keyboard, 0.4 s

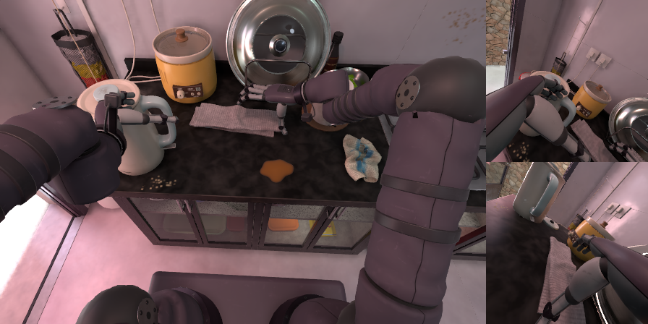R 68 599 611, -31 94 13, -87 -34 37, 114, tips 29 -40 126, 21 137 123, 3 136 124, -13 135 119, -31 133 100. L -205 391 430, 47 47 75, 84 0 -54, 114, tips 15 24 137, 21 -109 141, 4 -109 141, -13 -110 136, -28 -111 118. Camera 1467, 0 81 59, 100 0 0

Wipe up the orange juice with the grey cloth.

R> x80 thumb 15 132 -49 index 4 17 -11 middle 1 26 -5 ring -5 25 -8 little -10 3 -4
